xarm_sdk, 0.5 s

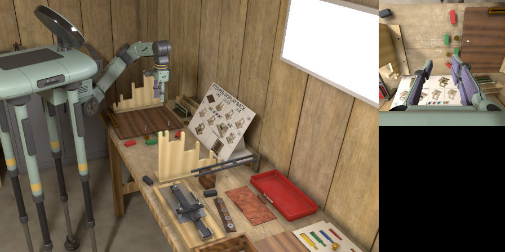R 475 -299 286, -2 2 -100, 37 93 1, 42. Base. Camera -644 -1563 1051, 64 60 -48, 70 -71 4
arm.set_servo_cartesian([475.2, -299.4, 285.9, 179.4, -1.6, 158.3])
arm.set_gripper_position(297)
base.move(0.0, 0.0, 0.0)

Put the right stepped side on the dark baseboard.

arm.set_servo_cartesian([424.2, -414.9, 284.8, 179.9, -4.4, 157.7])
